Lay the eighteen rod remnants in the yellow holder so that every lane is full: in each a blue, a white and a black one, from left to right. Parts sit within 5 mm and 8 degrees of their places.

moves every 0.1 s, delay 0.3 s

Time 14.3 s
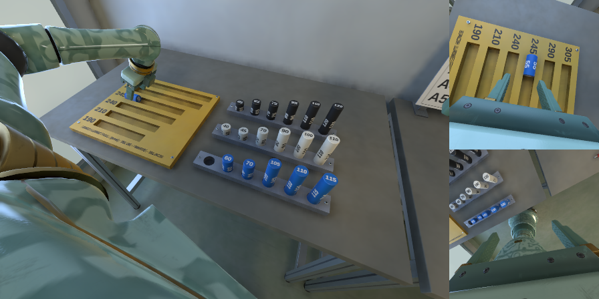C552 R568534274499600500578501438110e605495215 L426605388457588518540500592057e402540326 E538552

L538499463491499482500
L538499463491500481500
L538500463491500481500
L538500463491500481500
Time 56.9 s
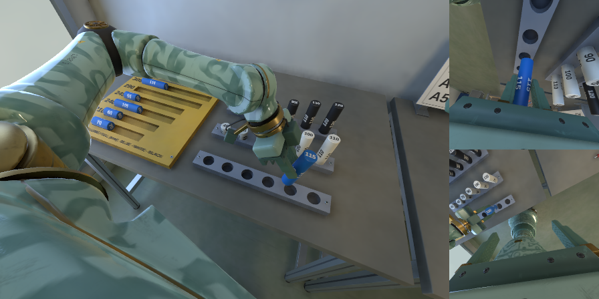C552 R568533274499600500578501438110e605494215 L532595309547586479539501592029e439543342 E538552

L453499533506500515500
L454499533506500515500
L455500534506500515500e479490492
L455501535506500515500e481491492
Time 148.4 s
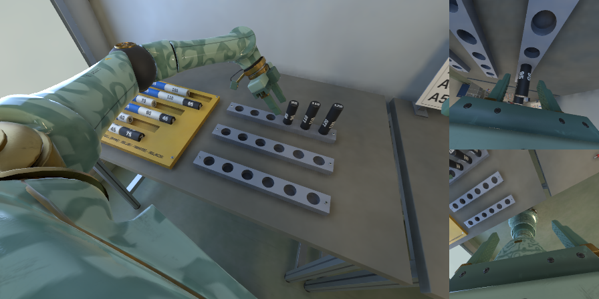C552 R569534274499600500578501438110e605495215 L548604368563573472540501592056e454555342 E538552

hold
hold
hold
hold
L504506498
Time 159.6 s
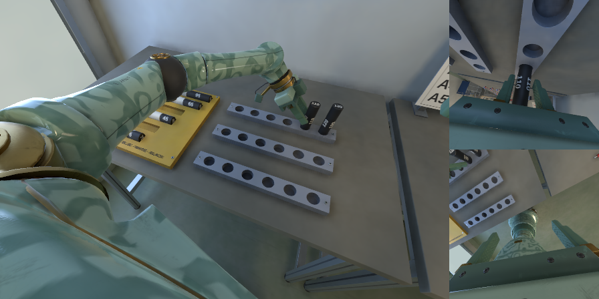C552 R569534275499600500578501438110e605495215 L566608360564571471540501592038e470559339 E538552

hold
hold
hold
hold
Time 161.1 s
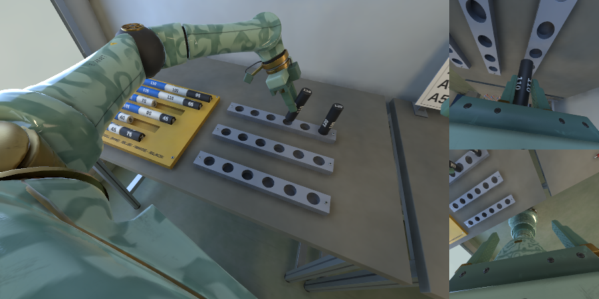C552 R569534275499600500578501438110e606495215 L545595360545587480540500592029e454543343 E538552

L443496500507500519500
L443498500507500518500
L443499499507500518500
L443501498507500519500
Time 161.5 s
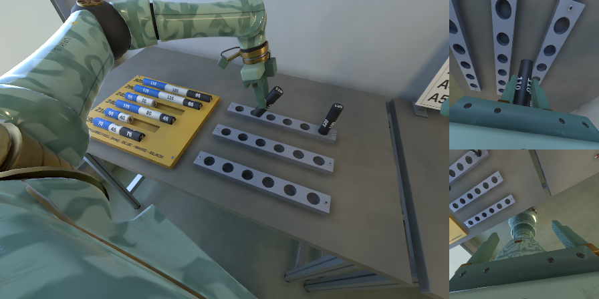C552 R569534275499600500578501438110e606495215 L524593360524597489540500592029e441535343 E538552

L443502499507500519500
L444504499507501519500
L444505499507500518500
L444506498507500518500
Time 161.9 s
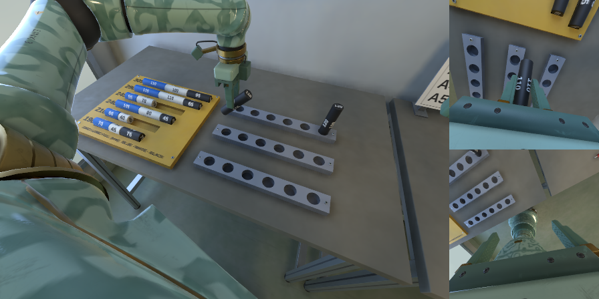C552 R569534275499600500578501438110e606495215 L501593360498600500540501592029e431531340 E538552

L444507498507500519500
L445509499508500519500
L446511499508500519500
L446512499507500518500
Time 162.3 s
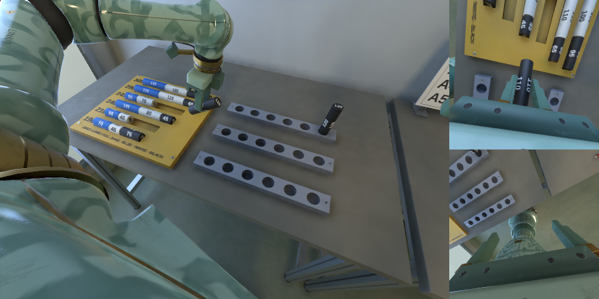C552 R569534275499600500578501438110e606495215 L478595360474596510540501592029e421532337 E538552

L446514499507500518500
L448515499507500518500
L458513501506500515500
L470511502505500511500
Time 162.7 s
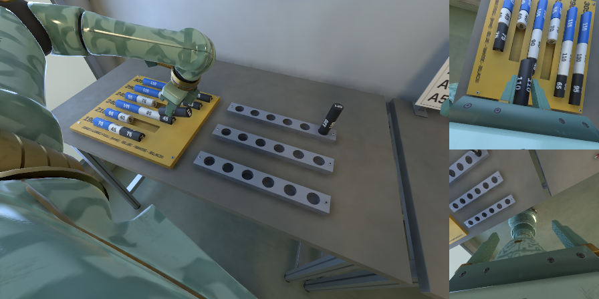C552 R569534275499600500578501438110e606495215 L452601360448583522540501592029e413535333 E538552

L482507502503500507500
L490503501501500504500
L496501500
hold
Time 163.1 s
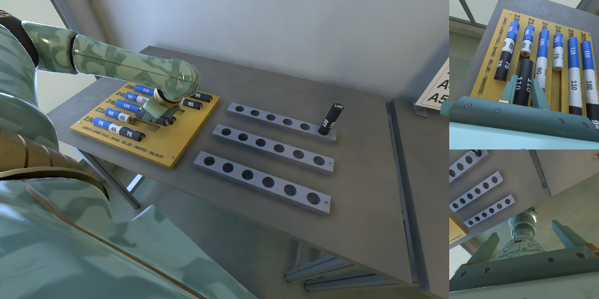C552 R569534275499600500578501438110e606495215 L439606361435571527540501592029e409538331 E538552

hold
hold
hold
L492503503501500500500
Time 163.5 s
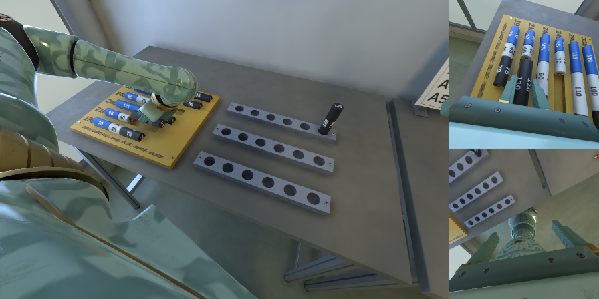C552 R569534275499600500578501438110e606495215 L438606361434570527540502592029e409538331 E538552

L484508506502500500500
L481509506
L484507505
L491509503
L497512501
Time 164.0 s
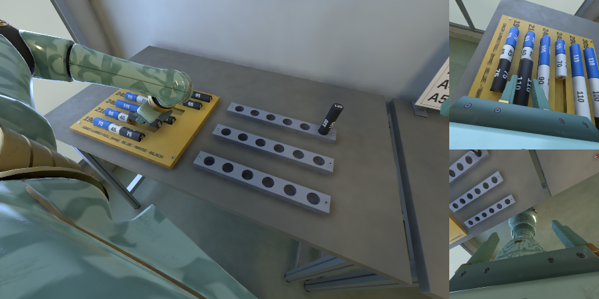C552 R569534275499600500578501438110e606495215 L433609363434570528540500592029e406540329 E538552

L500511500
L500508499e502505501
L500504499e500504500
Le499503499
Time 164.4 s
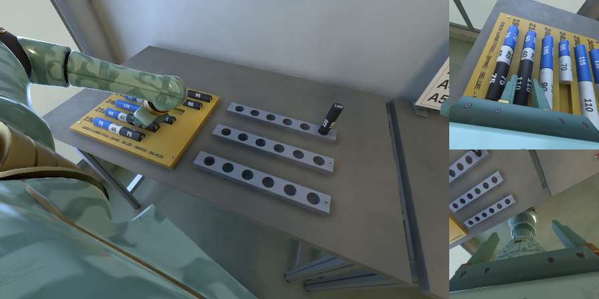C552 R569534275499600500578501438110e606495215 L430613364434570528540500592029e405542328 E538552

hold
hold
L500499500500500500513
hold
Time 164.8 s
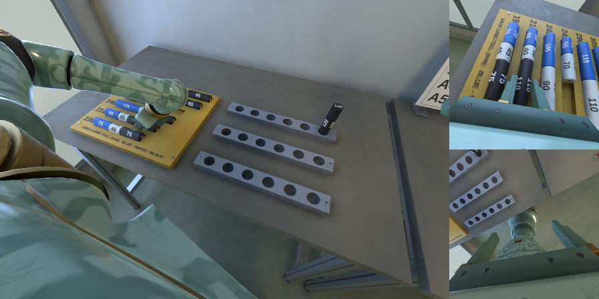C552 R569534275499600500578501438110e606495215 L430615364434570528540500592029e405543328 E538552

hold
hold
hold
hold
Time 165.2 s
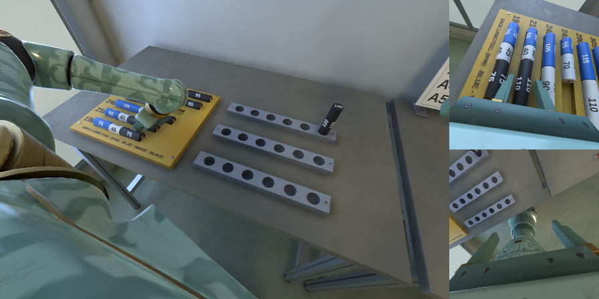C552 R569534275499600500578501438110e606495215 L430615364434570528540500592042e405543328 E538552

L501489499499500496500
L504479498497500492514
L519477497495500489500
L536482496494500487500
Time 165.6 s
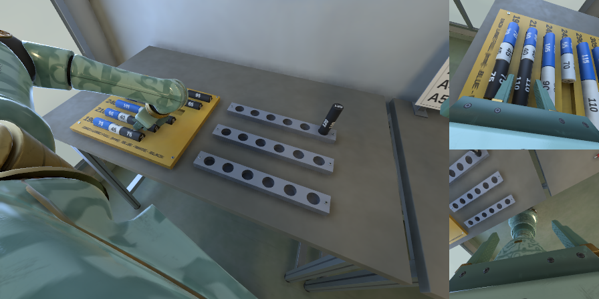C552 R569534275499600500578501438110e605495215 L431613364436571528540500592042e404543327 E538552

L548487497494500486500
L552491497493500486500
L554493498493500485500
L555494498493500484500
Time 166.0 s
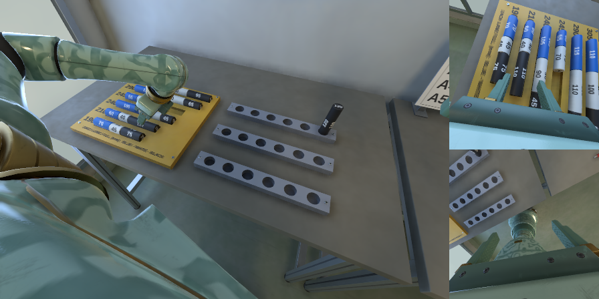C552 R569534275499600500578501438110e606495215 L444605362450584522540500592056e405540328 E538552

L555495498494500484500
L555496497494500485500e525494513
L555497497493500485500e526494512
L555496498493500484500
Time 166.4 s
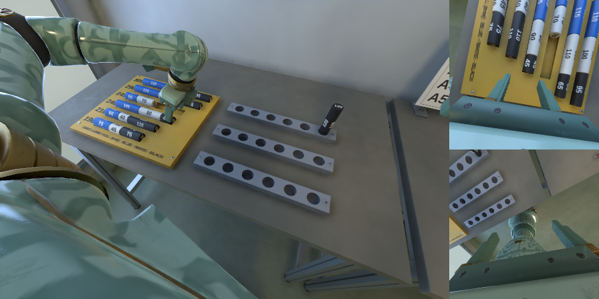C552 R569534275500600500578500438110e606495215 L469603361471595512540500592056e415538334 E538552

L555497498494500484500
L555497497494500484500
L555497498494500484500
L555498498494500484500
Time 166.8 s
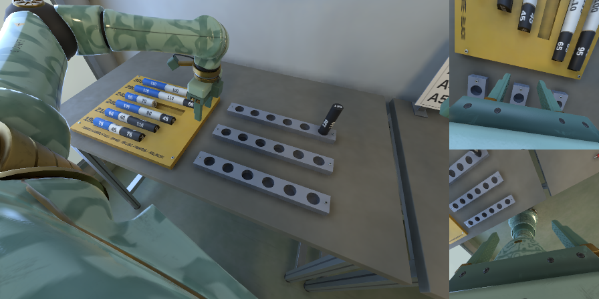C552 R569535275500600500578500438110e606495215 L489602361490599504540501592056e426536339 E538552

L555498498494500484500
L556498498494500484500
L556498498494500484500
L556499498494500484500
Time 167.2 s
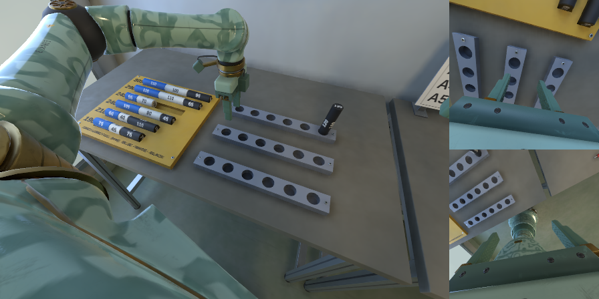C552 R569535275500600500578500438110e606495215 L512600360511599494540501592056e437539342 E538552

L556499498494500484500e530511502
L556499497494500484500e530512500
L556500497494500484500e531515498
L556500497494500484500
